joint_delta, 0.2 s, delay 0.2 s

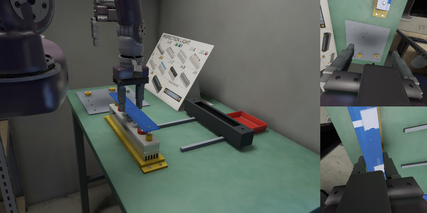R joints -36 27 34 103 1 16 -56, 332 7 112, -1 0 -100, 100 2 -1, 45. L joints 12 -2 30 115 0 37 -102, 344 249 264, 0 0 -100, -100 -1 0, 94. Torso joints 833. Base. Camera 84 -642 405, 44 81 -39, 89 -46 5

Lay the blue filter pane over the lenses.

R499512505493500490501490 L500500500500500500500501 B500500500
